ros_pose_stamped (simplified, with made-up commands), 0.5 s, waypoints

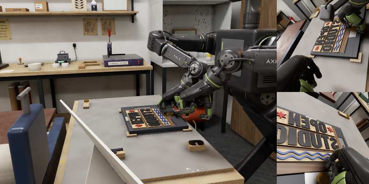R 355 7 31, 0 0 -100, 82 -57 0, 21, tips 16 22 107, 17 72 108, 6 44 67, -10 41 58, -22 40 54. L 358 241 106, 0 0 -100, -71 71 0, 21, tips 16 -22 107, 17 -71 108, 6 -44 74, -10 -40 66, -21 -39 59. Base. Camera 657 906 386, -17 -95 -26, -98 18 -2
right_pose: {position: {x: 0.3551, y: 0.0065, z: 0.0315}, orientation: {x: -0.886, y: -0.463, z: 0.001, w: 0.002}}
right_gripper: {position: 0.0212}
right_thumb: {thumb_x: 0.0164, thumb_y: 0.0218, thumb_z: 0.1069}
right_index: {index_x: 0.0165, index_y: 0.0723, index_z: 0.1079}
right_middle: {middle_x: 0.0064, middle_y: 0.0438, middle_z: 0.0669}
right_ring: {ring_x: -0.0100, ring_y: 0.0414, ring_z: 0.0584}
right_little: {little_x: -0.0217, little_y: 0.0402, little_z: 0.0535}
left_pose: {position: {x: 0.3580, y: 0.2413, z: 0.1055}, orientation: {x: 0.382, y: -0.924, z: 0.001, w: 0.002}}
left_gripper: {position: 0.0207}
left_thumb: {thumb_x: 0.0163, thumb_y: -0.0219, thumb_z: 0.1067}
left_index: {index_x: 0.0168, index_y: -0.0715, index_z: 0.1077}
left_middle: {middle_x: 0.0061, middle_y: -0.0438, middle_z: 0.0742}
left_ring: {ring_x: -0.0100, ring_y: -0.0403, ring_z: 0.0660}
left_little: {little_x: -0.0210, little_y: -0.0387, little_z: 0.0591}
base: {forward: 0.0000, left: 0.0000, turn_left: 0.000}

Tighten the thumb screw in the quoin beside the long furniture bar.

right_pose: {position: {x: 0.3573, y: 0.0064, z: 0.0313}, orientation: {x: -0.499, y: -0.867, z: 0.001, w: 0.002}}
right_gripper: {position: 0.0208}
right_thumb: {thumb_x: 0.0163, thumb_y: 0.0214, thumb_z: 0.1067}
right_index: {index_x: 0.0166, index_y: 0.0713, index_z: 0.1079}
right_middle: {middle_x: 0.0064, middle_y: 0.0438, middle_z: 0.0743}
right_ring: {ring_x: -0.0099, ring_y: 0.0408, ring_z: 0.0642}
right_little: {little_x: -0.0216, little_y: 0.0397, little_z: 0.0572}
left_pose: {position: {x: 0.3582, y: 0.2405, z: 0.1058}, orientation: {x: 0.382, y: -0.924, z: 0.001, w: 0.001}}
left_gripper: {position: 0.0213}
left_thumb: {thumb_x: 0.0163, thumb_y: -0.0218, thumb_z: 0.1067}
left_middle: {middle_x: 0.0061, middle_y: -0.0440, middle_z: 0.0735}
left_ring: {ring_x: -0.0100, ring_y: -0.0403, ring_z: 0.0653}
left_little: {little_x: -0.0207, little_y: -0.0388, little_z: 0.0591}
